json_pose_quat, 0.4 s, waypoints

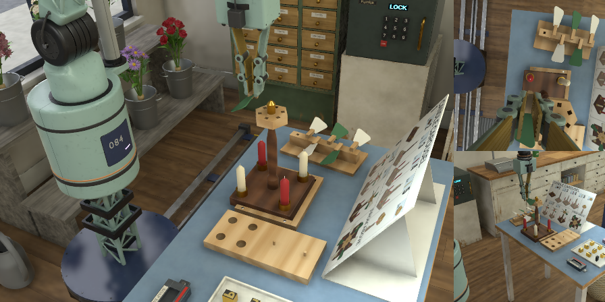R 636 12 1139, 1 4 -100, 100 -1 0, 11. Camera 1117 -873 1666, -44 68 -58, 86 50 -7
{"arm": {"position": [0.636, 0.012, 1.139], "rotation": [0.013, -0.711, -0.702, -0.017], "gripper": 0.011}}

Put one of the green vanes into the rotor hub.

{"arm": {"position": [0.691, -0.055, 1.159], "rotation": [0.011, -0.704, -0.710, -0.011], "gripper": 0.000}}
